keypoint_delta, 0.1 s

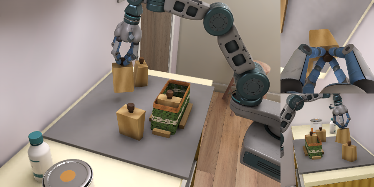R -68 413 978, -23 97 7, -74 -22 64, 18, tips 0 -19 157, 18 0 157, 0 18 157, -18 0 157. Camera 617, 1 50 86, 100 -1 0

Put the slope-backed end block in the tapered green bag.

R513489495495497511512504486t500521489i471500482m500471482r529500482
